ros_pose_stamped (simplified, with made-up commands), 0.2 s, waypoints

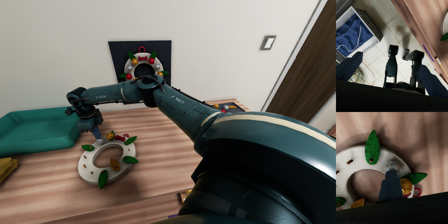R 608 -167 75, 0 0 -100, 71 -70 0, 0. L 362 206 346, 0 0 -100, 0 -100 0, 110. Base. Head -50 35. Camera 86 -68 503, 53 -63 -57, -77 -64 0
right_pose: {position: {x: 0.6084, y: -0.1673, z: 0.0751}, orientation: {x: -0.923, y: -0.385, z: 0.000, w: 0.001}}
right_gripper: {position: 0.0000}
left_pose: {position: {x: 0.3619, y: 0.2062, z: 0.3463}, orientation: {x: 1.000, y: 0.000, z: 0.000, w: 0.000}}
left_gripper: {position: 0.1100}
base: {forward: 0.0000, left: 0.0000, turn_left: 0.000}
head: {pan: -0.874, tilt: 0.612}

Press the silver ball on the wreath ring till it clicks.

right_pose: {position: {x: 0.6084, y: -0.1673, z: 0.0681}, orientation: {x: -0.923, y: -0.385, z: 0.000, w: 0.001}}
right_gripper: {position: 0.0009}
base: {forward: -0.0001, left: 0.0000, turn_left: 0.000}
